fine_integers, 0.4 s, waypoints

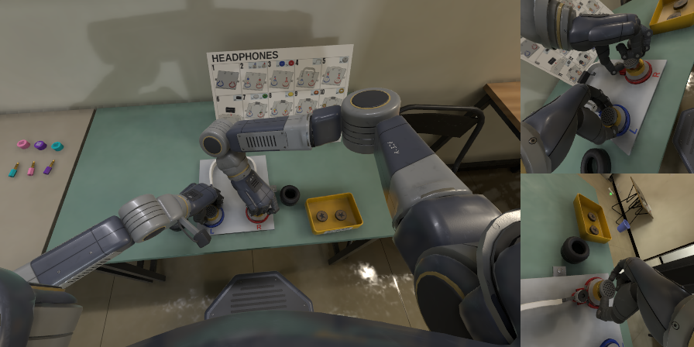R 342 -20 846, -13 10 -99, -64 -77 0, 20, tips 17 23 106, 17 71 108, 6 45 65, -10 42 57, -22 41 52. L 341 112 843, 0 0 -100, -81 59 0, 36, tips 15 -21 124, 23 -72 125, 6 -72 125, -10 -43 56, -22 -42 51. Base. Head -5 60. Camera 99 -5 1456, 50 -5 -87, -9 -100 0
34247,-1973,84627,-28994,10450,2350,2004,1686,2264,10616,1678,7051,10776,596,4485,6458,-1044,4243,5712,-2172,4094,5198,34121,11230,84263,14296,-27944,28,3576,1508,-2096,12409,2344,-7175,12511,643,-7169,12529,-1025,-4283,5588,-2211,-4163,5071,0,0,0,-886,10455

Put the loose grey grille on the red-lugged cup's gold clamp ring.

33948,-1968,84104,-28994,10455,2354,475,1692,2472,10527,1785,6643,10625,598,4494,6460,-1016,4183,5726,-2123,4051,5259,34126,11278,84101,14300,-27934,-15,2076,1637,-3863,12020,2231,-6300,12340,672,-6461,12297,-1060,-4232,5566,-2176,-4161,5061,0,-4,0,-882,10437
